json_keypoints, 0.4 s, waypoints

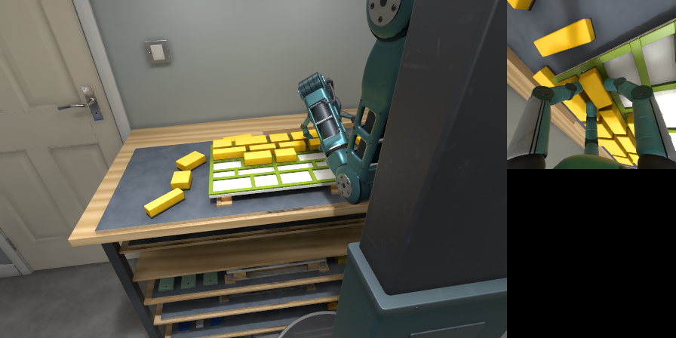R 442 -8 963, 32 -1 -95, -47 86 -17, 36, tips 0 -23 152, 26 15 153, -22 13 152. Base. Camera -350 282 1404, 83 -7 -55, -12 -99 -5
{"arm": {"points": [403.3, -6.7, 1076.8, 455.3, -32.1, 968.0, 429.0, 16.1, 958.5], "thumb": [0.0, -23.1, 151.9], "index": [26.2, 15.1, 153.0], "middle": [-21.8, 12.6, 151.6]}, "base": [0.0, 0.0, 0.000]}

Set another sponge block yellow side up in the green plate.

{"arm": {"points": [403.2, -5.8, 1075.7, 456.2, -33.8, 967.6, 428.1, 17.6, 956.9], "thumb": [0.0, -25.6, 151.9], "index": [28.1, 16.6, 153.0], "middle": [-23.4, 13.9, 151.6]}}
